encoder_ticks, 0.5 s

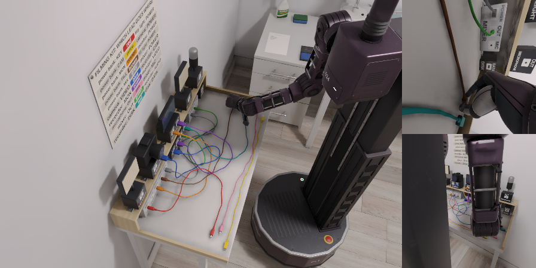R joints -7 7 1 79 -53 -66 34, 325 -370 791, -38 -63 -68, 86 -51 -1, 8, tips 13 25 105, 13 54 105, 5 36 63, -8 34 55, -18 33 50. Torso joints 824. Base. Camera 717 762 2048, -12 -61 -78, -98 20 0
1974,2133,2060,2949,1450,1294,2434,8,13,25,105,13,54,105,5,36,63,-8,34,55,-18,33,50,824,0,0,2048

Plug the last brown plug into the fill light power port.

1975,2132,2060,2943,1449,1296,2437,0,13,30,105,14,49,105,5,36,62,-8,34,55,-17,33,50,824,0,0,2048
